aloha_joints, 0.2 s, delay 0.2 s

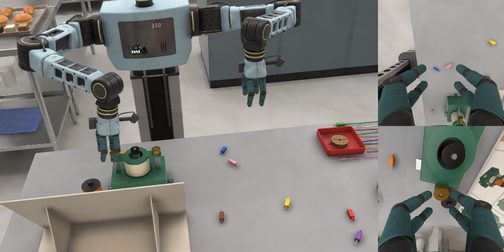R joints 99 28 -103 87 -89 89 -138, 524 -141 154, 5 -17 -98, 96 26 0, 33, tips 18 -24 131, 19 25 131, -19 24 131, -19 -25 131. L joints 112 75 -99 114 -80 99 39, 413 326 236, 0 0 -100, 100 0 0, 54, tips 19 35 131, 19 -35 131, -19 -35 131, -19 34 131. Torso joints 685. Base. Camera 1477 75 885, -82 3 -57, 8 99 -6
[1.952, 1.314, -1.723, 1.996, -1.392, 1.727, 0.688, 0.48, 0.019, 0.035, 0.131, 0.019, -0.035, 0.131, -0.019, -0.035, 0.131, -0.019, 0.034, 0.131, 1.735, 0.497, -1.792, 1.516, -1.553, 1.551, -2.404, 0.29, 0.018, -0.024, 0.131, 0.019, 0.025, 0.131, -0.019, 0.024, 0.131, -0.019, -0.025, 0.131, 0.685, 0.000, 0.000, 0.000]

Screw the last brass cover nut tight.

[1.952, 1.314, -1.723, 1.995, -1.393, 1.727, 0.688, 0.49, 0.019, 0.035, 0.131, 0.019, -0.035, 0.131, -0.019, -0.035, 0.131, -0.019, 0.035, 0.131, 1.732, 0.503, -1.793, 1.526, -1.569, 1.535, -2.502, 0.29, 0.018, -0.024, 0.131, 0.019, 0.024, 0.131, -0.019, 0.025, 0.131, -0.019, -0.025, 0.131, 0.685, 0.000, 0.000, 0.000]
